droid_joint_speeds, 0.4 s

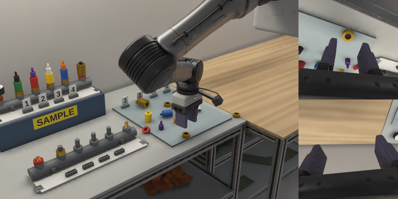R joints 72 52 -78 132 80 -95 78, 380 -202 1057, 0 0 -100, 0 100 0, 94. L joints 26 68 -83 135 34 -72 76, 212 283 831, 0 0 -100, -1 100 0, 42. Torso joints 420. Base. Camera -408 1152 1428, 60 -67 -44, -75 -66 -1

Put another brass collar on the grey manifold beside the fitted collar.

[0.00, 0.00, 0.00, 0.00, 0.00, 0.00, 0.00, 0.00, -0.09, -0.11, -0.03, -0.24, -0.11, 0.14, -0.03, 0.55, 0.000, 0.000, 0.000, 0.000]
